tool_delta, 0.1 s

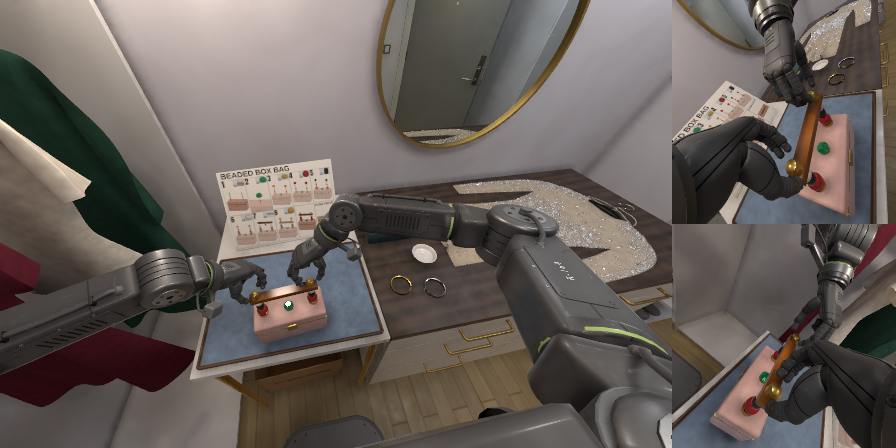R -64 478 291, 2 100 -9, -97 0 -23, 32, tips 13 17 104, 20 61 106, 5 61 105, -8 34 55, -18 33 50. L -192 478 256, 8 100 -5, -50 0 -86, 33, tips 13 -17 105, 20 -62 105, 5 -62 105, -8 -34 56, -18 -33 50. Base. Camera 1540, 0 71 71, 100 0 0

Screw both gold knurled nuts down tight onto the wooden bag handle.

R499500510500500500501t500499500i500500500m500500500r500500500l500500500 L499500510500500499501t500500500i500501500m500500500r499500500l501500500 B500500500
